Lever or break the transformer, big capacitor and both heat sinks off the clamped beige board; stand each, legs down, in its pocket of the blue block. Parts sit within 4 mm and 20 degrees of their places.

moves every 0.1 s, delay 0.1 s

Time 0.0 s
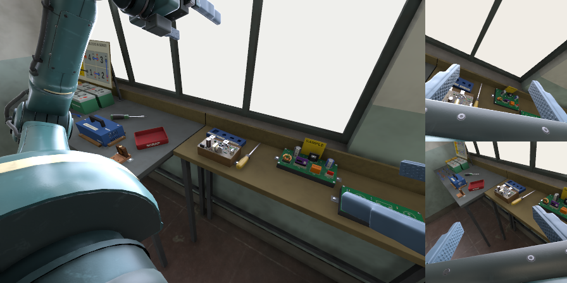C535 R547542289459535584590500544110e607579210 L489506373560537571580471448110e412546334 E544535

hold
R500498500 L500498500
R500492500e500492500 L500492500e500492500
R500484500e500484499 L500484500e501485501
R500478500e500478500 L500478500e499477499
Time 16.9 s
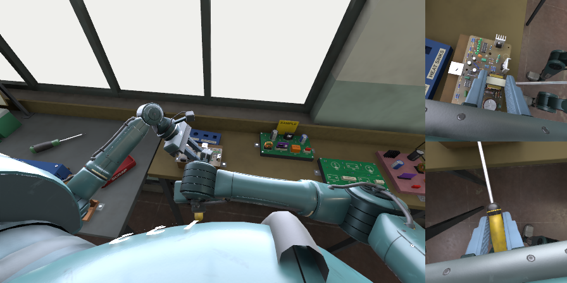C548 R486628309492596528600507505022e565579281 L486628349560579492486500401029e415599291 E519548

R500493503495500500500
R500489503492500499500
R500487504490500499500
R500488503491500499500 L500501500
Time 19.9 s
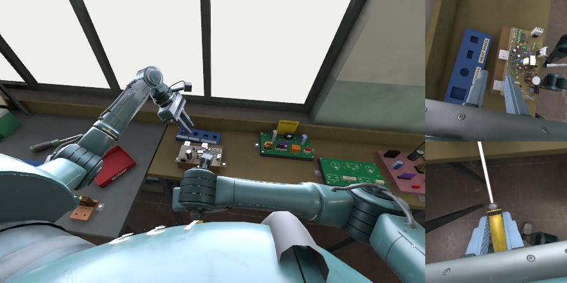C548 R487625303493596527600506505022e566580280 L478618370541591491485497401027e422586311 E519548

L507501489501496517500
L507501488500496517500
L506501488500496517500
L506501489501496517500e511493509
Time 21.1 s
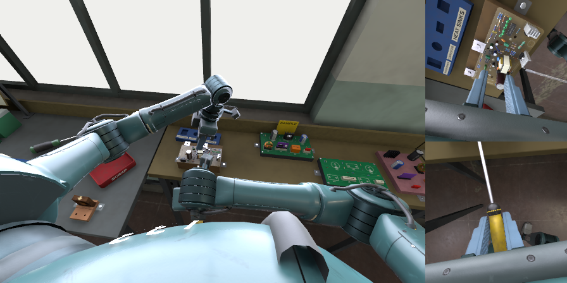C548 R487626303493596527600506505022e566580280 L486620355469595497506499400027e437576322 E519548

L503503494500498506500e509491506
L502501497500499503500e504495502
hold
hold
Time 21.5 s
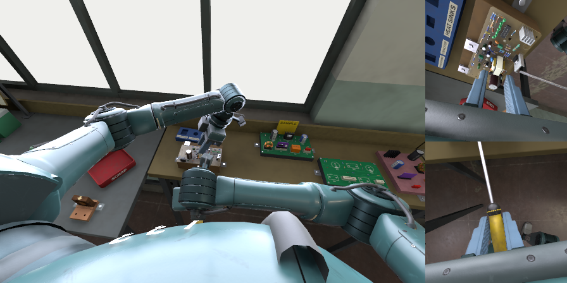C548 R487625303493596527600506505022e566580280 L487622353458591496510500400027e442571325 E519548

hold
L500506500500502499500
L500511499500503498500
L500513499
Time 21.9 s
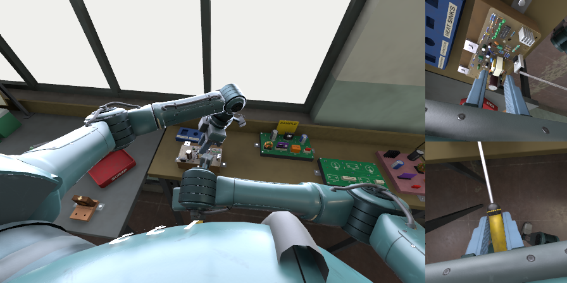C548 R487625303493596527600506505022e566580280 L487623353458591496509500400027e442571325 E519548

L500513500
L500510500
L500506500
L500503500
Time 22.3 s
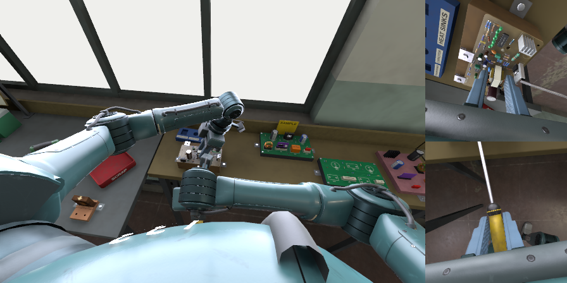C548 R487625303493596527600506505022e566580280 L487628353459591497507500400027e441573324 E519548

hold
hold
L500500500500500500473
hold
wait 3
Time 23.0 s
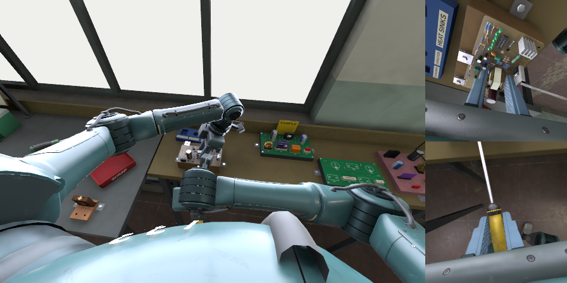C548 R487625303493596527600506505022e566580280 L487629353459591497507500400027e442574324 E519548

hold
hold
hold
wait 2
L500494500501500497500
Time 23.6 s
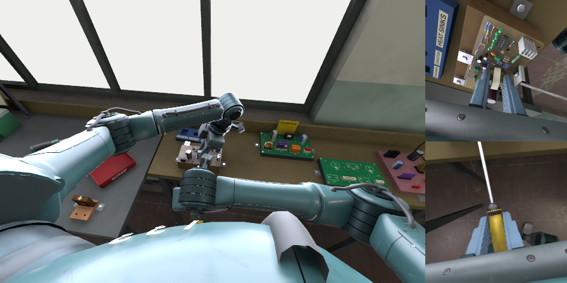C548 R487625303493596527600506505022e566580280 L487629353459591497507500400020e442574324 E519548

L500487500501500494500
L499478500501500490500
L498473501501500486500
L493477504501499483500
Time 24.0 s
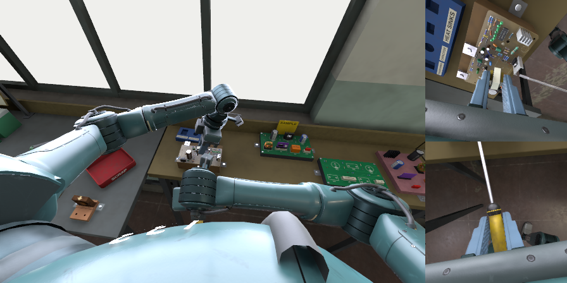C548 R487625303493596527600506505022e566580280 L487622353470595499507501400020e436572324 E519548

L489486507501499482500
L486494510501499482500
L484498511502500482500e462496487
L483500511502500482500
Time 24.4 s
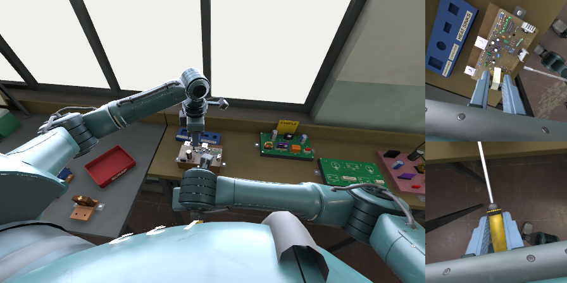C548 R487625303493596527600506505022e566580280 L482616356497600500508501400020e421571321 E519548

L483500511502499482500
L483501511501499482500
L482501512501500482500
L482502512502500482500
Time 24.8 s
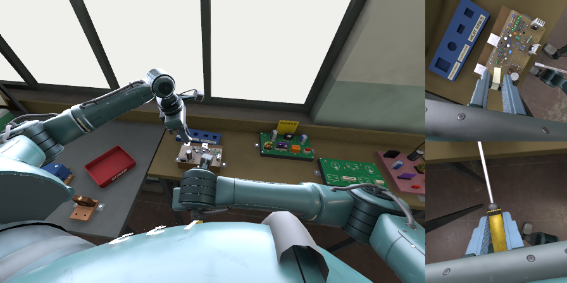C548 R487626303493596527600506505022e566580280 L474616361524597503509501400020e405570313 E519548

L482503511502499482500
L482504511502499482500
L482505511502499482500
L481506511502499482500
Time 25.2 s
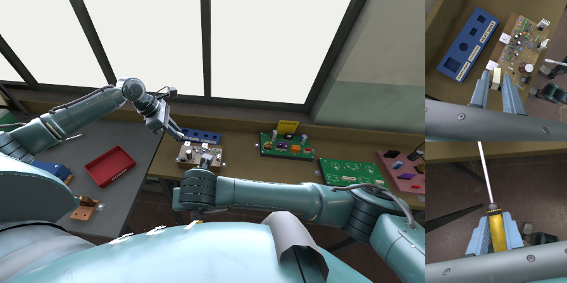C548 R487626303493596527600506505022e566580280 L466618366550587506510501401020e395570305 E519548

L481507510502499482500
L484510509502500482500
L486514508502500482500
L490522505502499482500
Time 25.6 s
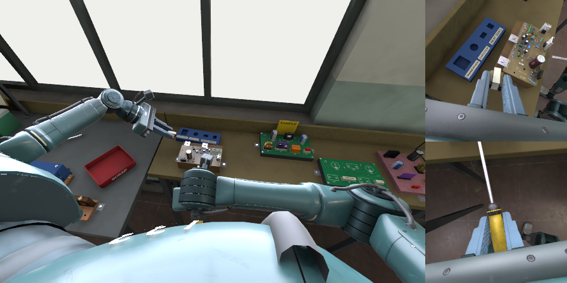C548 R487626303493596527600506505022e566580280 L458623371574567509511501401020e391574297 E519548

L494529503502499483500
L498530501502500485500
L500526500501500489500
L501519500501500494500
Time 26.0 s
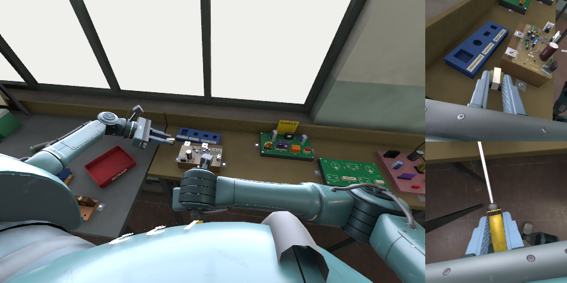C548 R487626303493596527600506505022e566580280 L456634372586550511512500401020e397583295 E519548

L501512500
L500506500
hold
hold
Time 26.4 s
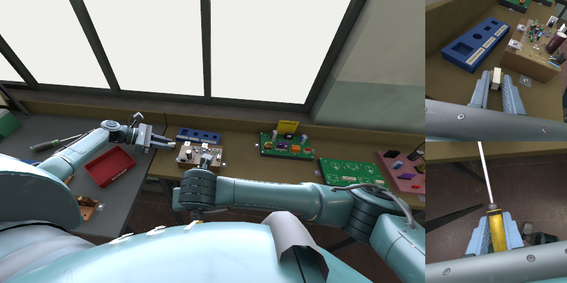C548 R487626303493596527600506505022e566580280 L456638372588547511512500401020e401587296 E519548

hold
L500501500
L500503500
L500504500
L500504500
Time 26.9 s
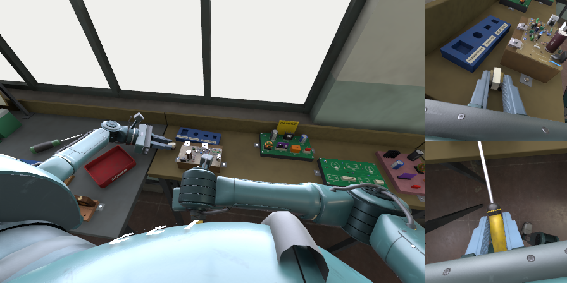C548 R487626303493596527600506505022e566580280 L456639372588547511512500401020e402587296 E519548

L500503500
L500502500
L500500500500500500500
hold
hold
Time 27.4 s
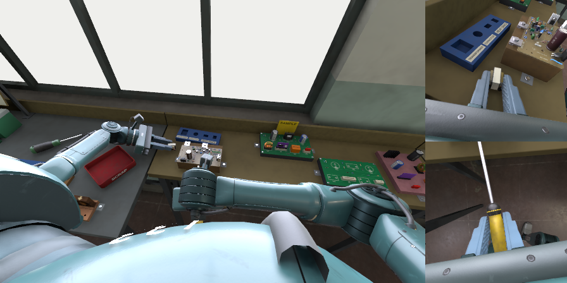C548 R487626303493596527600506505022e566580280 L456640372588546511512501401020e402587296 E519548

hold
hold
hold
L500500500500500500518
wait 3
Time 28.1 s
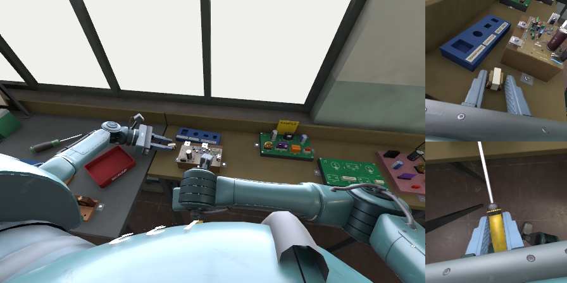C548 R487626303493596527600506505022e566580280 L456640372588547511512501401034e402587296 E519548

hold
L500498500500501501500
L500493500501503502500
L500487500503508504500
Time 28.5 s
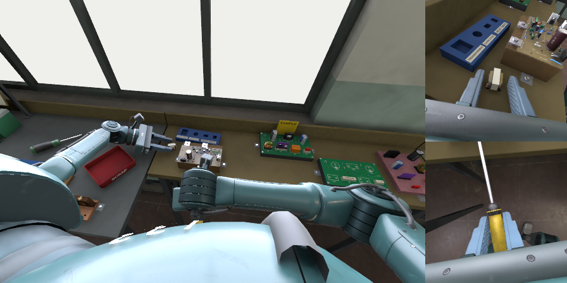C548 R487626303493596527600506505022e566580280 L456639372587547510511501401038e402587296 E519548

L500482499504513505500
L500485499505515506500
L501492499505516507500
L501496498505517508500
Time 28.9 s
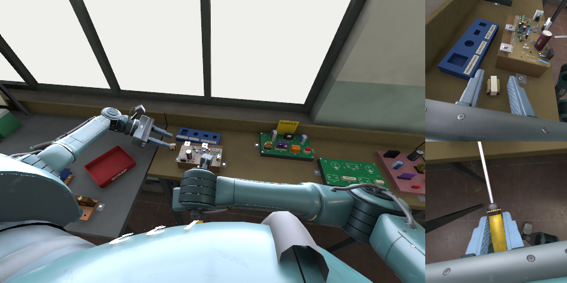C548 R487626303493596527600506505022e566580280 L456633371583555495488508401038e403582303 E519548

L501498498506518507500
L501499499506517507500
L501500499505517507500
L500500499505517508500
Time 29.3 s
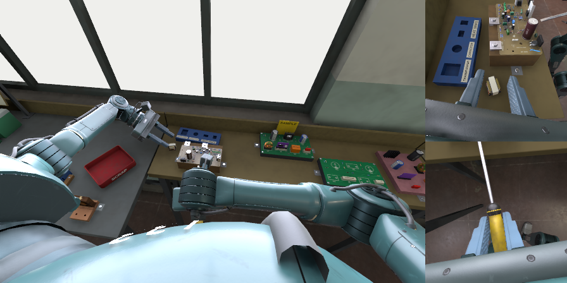C548 R487626303493596527600506505022e566580280 L457632371574564481465513407038e407579308 E519548

L500500499506517508500
L500500499506517507500
L501500499506517507500
L500501499506517507500
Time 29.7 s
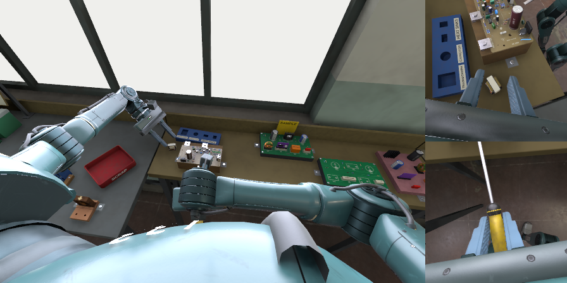C548 R487626303493596527600506505022e566580280 L457632370560574469440515421038e413576314 E519548

L500501499505517507500
L500501499505517507500
L500501500506516508500
L500501499506517508500
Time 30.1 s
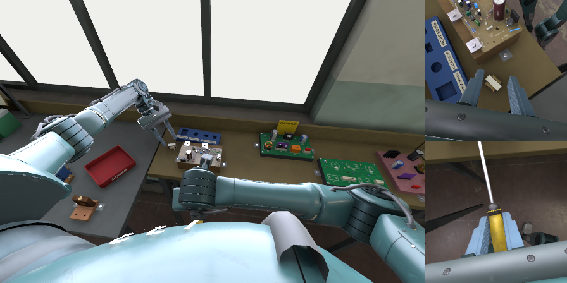C548 R487626303493596527600506505022e566580280 L457632370543582462421514440038e418573318 E519548

L500500499505517507500
L500501500505517507500
L500501500506517507500
L500501500506516507500
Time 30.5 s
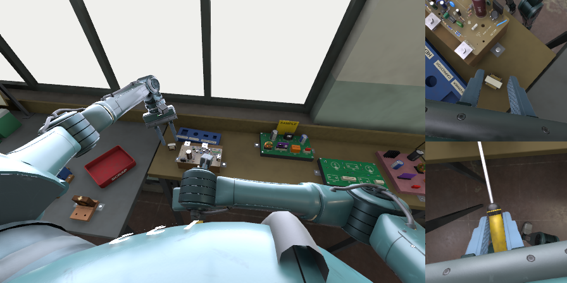C548 R487626303493596527600506505022e566580280 L457633370523589461407508464038e421571321 E519548

L500501500505515507500
L501500500504513505500
L500500500503509503500
L500500500501505502500
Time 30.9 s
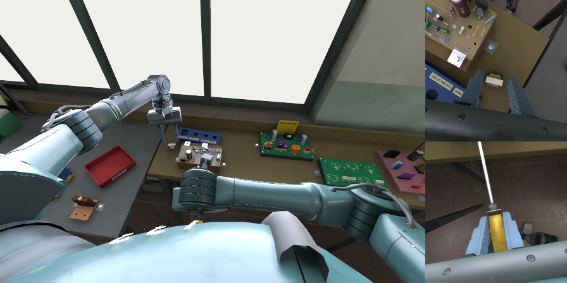C548 R487626303493596527600506505022e566580280 L457633370507593464401501485038e423570322 E519548

hold
hold
L500502500
L499509501e502498501
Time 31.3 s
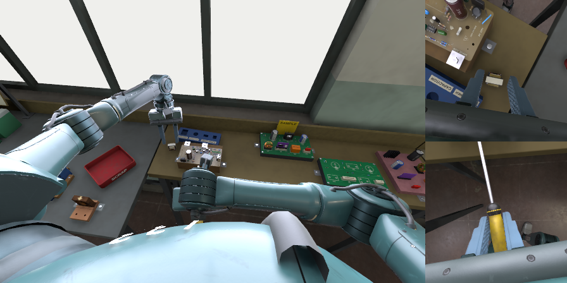C548 R487626303493596527600506505022e566580280 L457633370504593465401500488038e423570322 E519548

L499515502e506501501
L500515502501500500500e506504500
L501512501
L500506500
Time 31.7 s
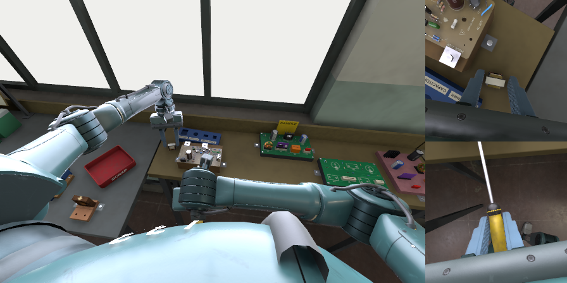C548 R487626303493596527600506505022e566580280 L457639370505594465401500488038e425571322 E519548

L500502500
hold
L500500500500500500462
hold
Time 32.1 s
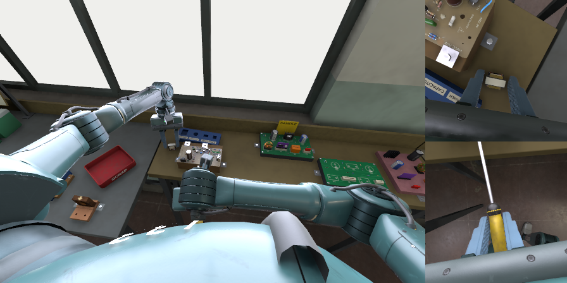C548 R487626303493596527600506505022e566580280 L457640370504594465401500488037e426571322 E519548

hold
hold
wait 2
L500497500500497500500
L500494500500494500500
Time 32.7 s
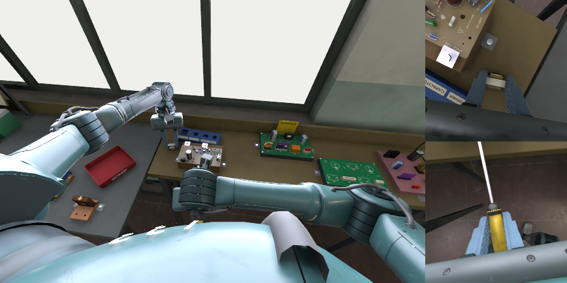C548 R487626303493596527600506505022e566580280 L457640370504594465401500488029e426571322 E519548

L501489500500489500500
L502485501500484500500
L503485503500482500500
L504487504500482500500
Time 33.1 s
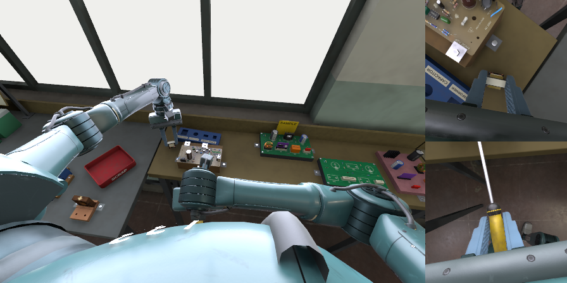C548 R487626303493596527600506505022e566580280 L457636371510594467404500472029e422571321 E519548

L505491507500481500500
L506494510500481500500
L508497512500481500500
L509499513500481500500
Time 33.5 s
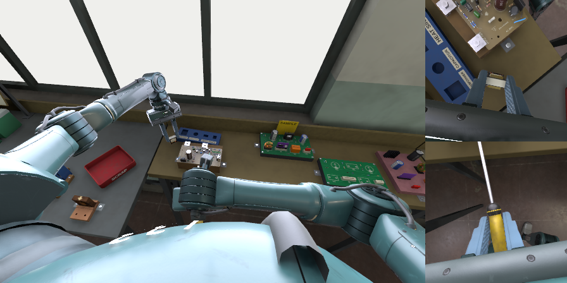C548 R487626303493596527600506505022e566580280 L459631374519594471416500446029e421570321 E519548

L509500514500481500500
L508500514501481500500
L508500514501481500500
L508500514500482500500
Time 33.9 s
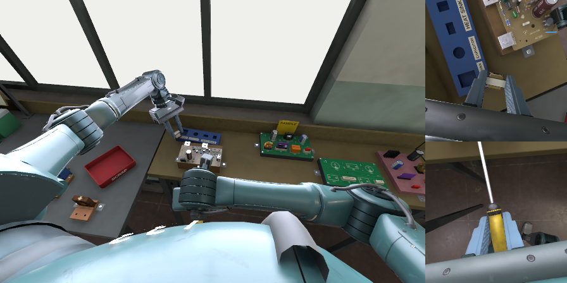C548 R487626303493596527600506505022e566580280 L463631380526594477435500424029e423571322 E519548

L508500514500482500500
L507500514501481500500
L507501513501482500500
L507502512500484500500e504498502
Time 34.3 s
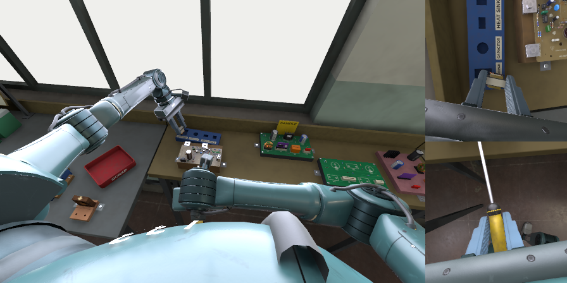C548 R487626303493596527600506505022e566580280 L467631386532594488463501407029e426571323 E519548

L505504509500488500500
L502507505500493500500
L501506502500497500500
L501502501
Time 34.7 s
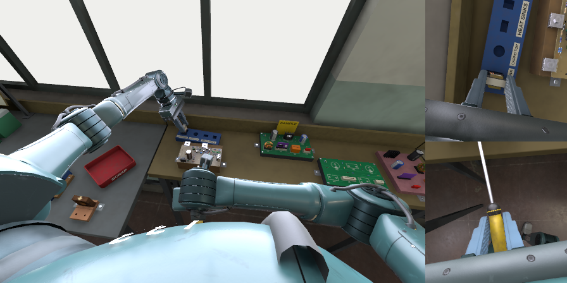C548 R487626303493596527600506505022e566580280 L468633390534594492477500403029e428571323 E519548

hold
hold
hold
L500502500500499500500
L500504500
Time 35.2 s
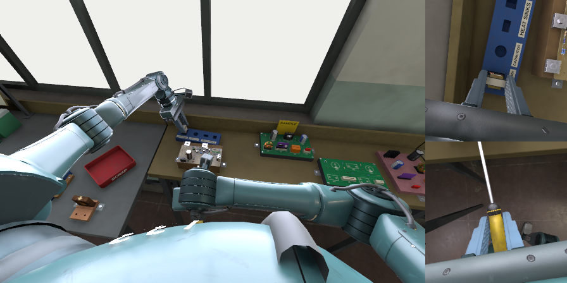C548 R487626303493596527600506505022e566580280 L469634390534594493478500403029e428571323 E519548

L500505499
L500505499
L500505500
L500505500
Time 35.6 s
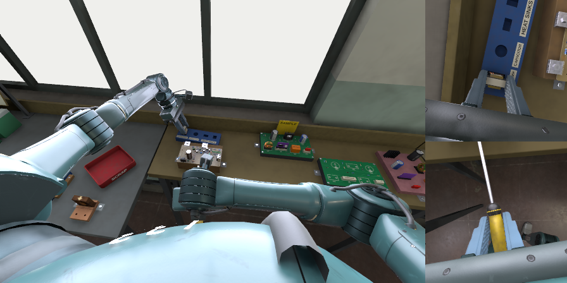C548 R487626303493596527600506505022e566580280 L469636390534594493479500402029e429572323 E519548

L499505500
L499504500
L500502500
hold
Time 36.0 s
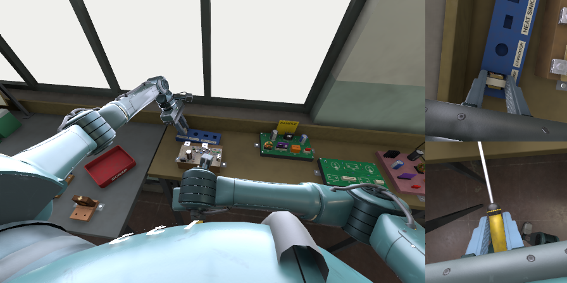C548 R487626303493596527600506505022e566580280 L469638390534594493479500402029e430572323 E519548

hold
L500500500500500500510
L500500500500500500509
hold
hold
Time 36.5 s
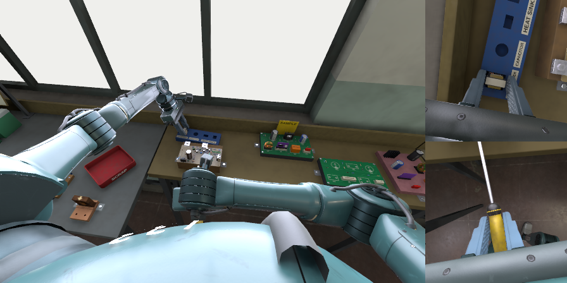C548 R487626303493596527600506505022e566580280 L469638390534594493479500402037e430572323 E519548

L500496500
L500489500500500499500
L501476499499499497500
L502462496499498494500
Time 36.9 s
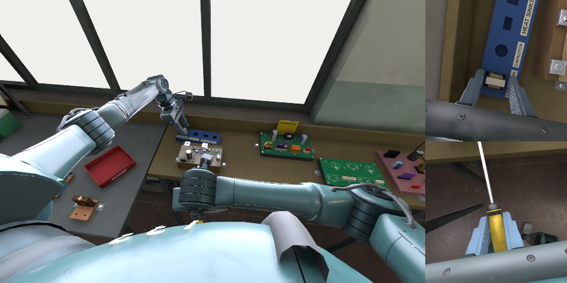C548 R487626303493596527600506505022e566580280 L469636390534594493479500402038e429572323 E519548

L504461484499498492500
L507473465498498491500
L510486452498497491490e455510472
L511493446498497490500
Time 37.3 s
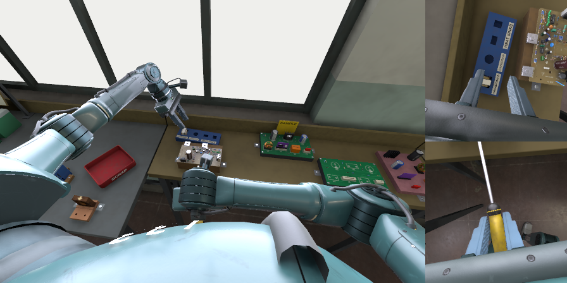C548 R487626303493596527600506505022e566580280 L471620380546589493482501402037e410573315 E519548

L512497445497498490500
L512498446497498491500
L511504456498498492500
L509515472499499495500
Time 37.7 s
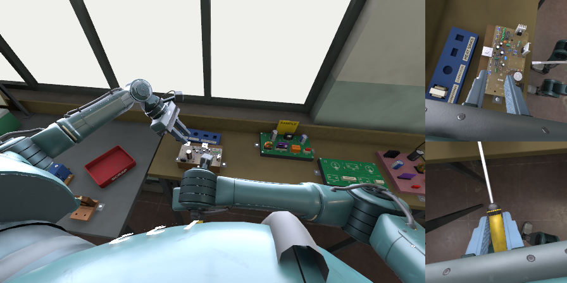C548 R487626303493596527600506505022e566580280 L475619359556583493486501401028e398575304 E519548

L507521486499500497500
L504519495499500499500
L501513499
hold
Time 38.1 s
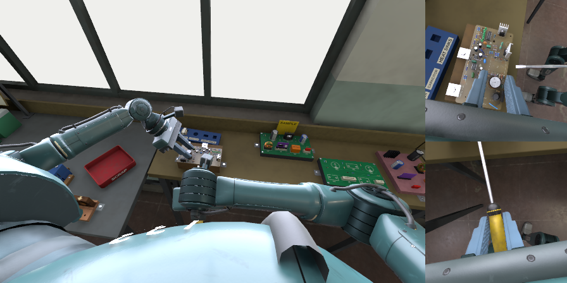C548 R487626303493596527600506505022e566580280 L478626351560580492487500401028e396578299 E519548

hold
L500500500500500500472
hold
hold
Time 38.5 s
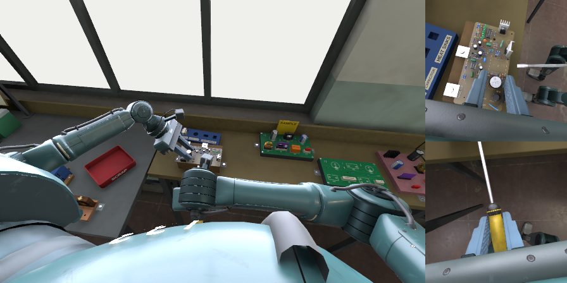C548 R487626303493596527600506505022e566580280 L478627351560580492487500401028e396579299 E519548

hold
hold
L500500501497500500500
L500499502494500501500
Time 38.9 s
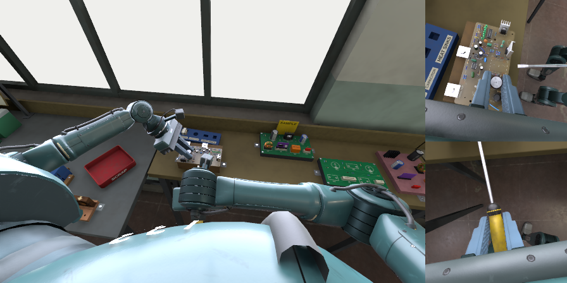C548 R487626303493596527600506505022e566580280 L478627351560580492487500401017e396579299 E519548

L501497505491500501500
L501497507489500502500
L501496507491500501500
L501496507495499500500
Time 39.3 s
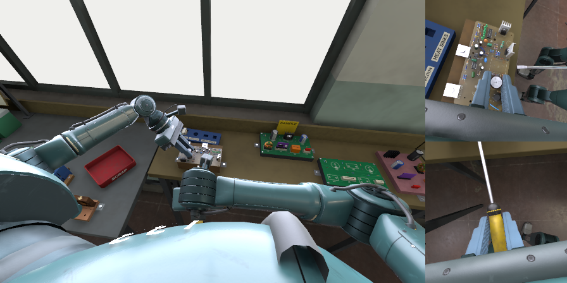C548 R487626303493596527600506505022e566580280 L479627352558579481487486402017e401579303 E519548

L501497506498499500500
hold
hold
hold
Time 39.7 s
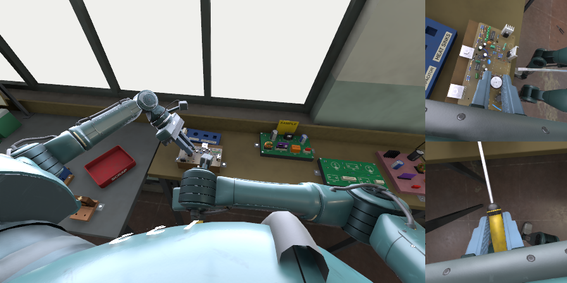C548 R487626303493596527600506505022e566580280 L479626354558578477488481403017e404579306 E519548

L499496501502498500500
L500492503504496500500
L501490511505494500500
L501491522506493500500
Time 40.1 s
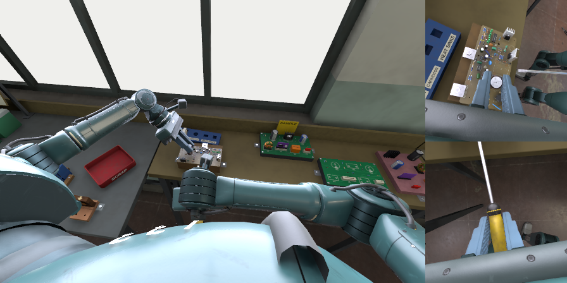C548 R487626303493596527600506505022e566580280 L479623355559579483492485402017e402579305 E519548

L502494538507492500500
L504497550507493500500
L505500554506493500500
L504503552506493500500
